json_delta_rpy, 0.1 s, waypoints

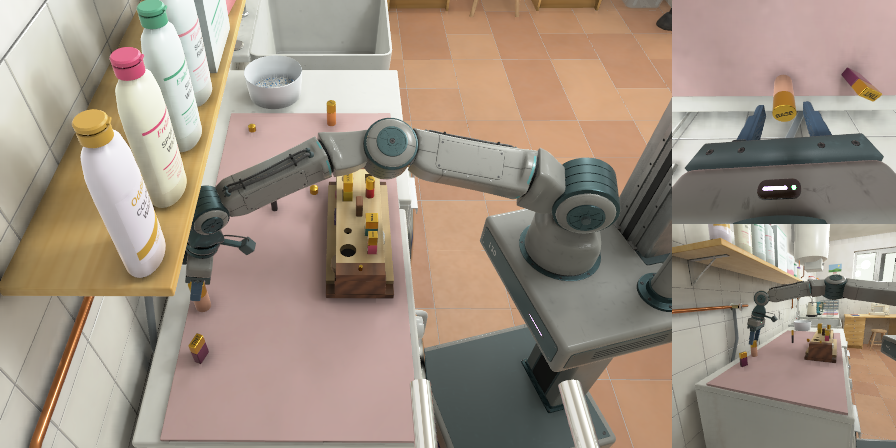R 811 -129 94, 26 -4 -97, 16 99 0, 54. Base. Camera 692 601 1038, -16 -65 -75, -97 25 -1

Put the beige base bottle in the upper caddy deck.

{"arm": {"position": {"x": -0.1, "y": 0.1, "z": -4.2}, "rotation": {"roll": 0.1, "pitch": 0.2, "yaw": -0.2}}, "base": {"forward": 0.0, "left": -0.1, "turn_left": 0.0}}
